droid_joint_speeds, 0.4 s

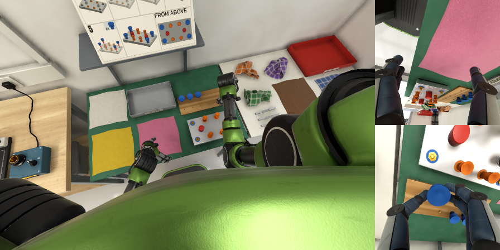R joints 13 3 96 -27 -79 -126, 491 -353 907, -5 9 -99, -40 91 11, 26, tips 0 -22 144, 12 22 146, -12 20 146. L joints -36 -35 119 -30 -50 -104, 301 82 882, 12 -32 -94, 94 35 0, 126, tips 0 75 145, 12 -74 147, -12 -74 147. Torso joints 750. Base. Head -15 69. Camera 86 -15 1730, 35 -9 -93, -26 -97 0

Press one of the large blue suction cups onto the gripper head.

[0.14, -0.14, 0.12, -0.08, -0.12, 0.23, 0.91, 0.000, 0.000, 0.000, 0.000, 0.000, 0.000, 0.000, 0.000, 0.000, 0.00, 0.00, 0.00, 0.00, 0.00, 0.00, 0.00, 0.000, 0.000, 0.000, 0.000, 0.000, 0.000, 0.000, 0.000, 0.000, 0.000, 0.000, 0.000, 0.000, 0.00, 0.00]
